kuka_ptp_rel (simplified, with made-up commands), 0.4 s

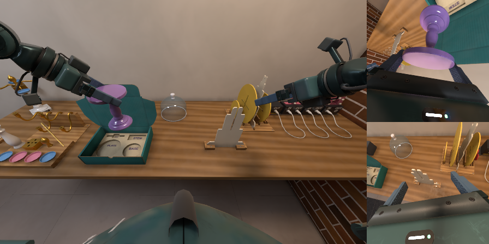R joints 51 74 -22 128 -101 79 27, 453 -286 324, 67 24 -70, 33 -94 0, 110. L joints 97 72 -72 116 105 -71 -3, 457 232 336, 43 -49 -76, 75 66 1, 109. Torso joints 408. Base. Head 0 41. Camera 114 1 523, 75 0 -66, 0 -100 0

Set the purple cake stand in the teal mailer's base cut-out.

R: PTP_REL {A1 -0.14, A2 0.14, A3 0.07, A4 -0.03, A5 0.08, A6 -0.16, A7 -0.07}
L: PTP_REL {A1 0.04, A2 -0.08, A3 0.00, A4 0.02, A5 -0.05, A6 -0.03, A7 0.10}
L: GRIP(102.7)
SET_base({forward 0.0, left 16.2, turn_left 0.03})
